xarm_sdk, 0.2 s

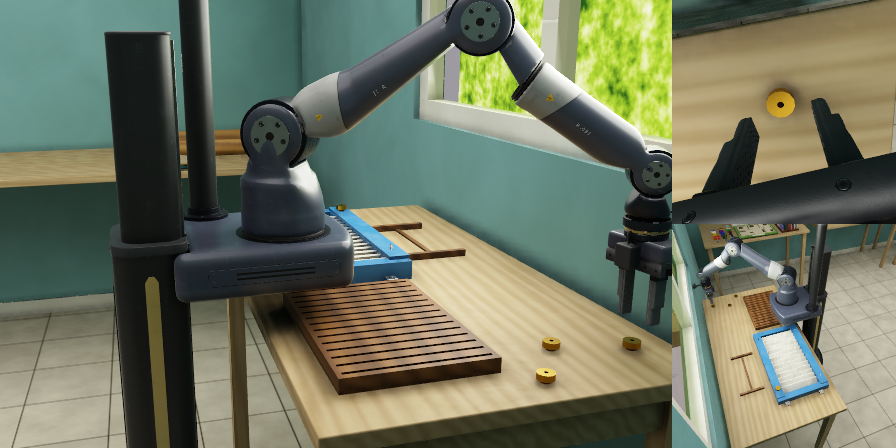R 563 -296 40, 0 -1 -100, 12 -99 1, 46. Base. Camera -184 -1174 448, 27 93 -24, 96 -28 0
arm.set_servo_cartesian([562.9, -296.5, 39.8, 179.7, -0.2, 6.8])
arm.set_gripper_position(354)
base.move(0.0, 0.0, 0.0)

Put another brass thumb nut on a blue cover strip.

arm.set_servo_cartesian([563.5, -295.0, 39.9, 179.7, -0.2, 6.7])
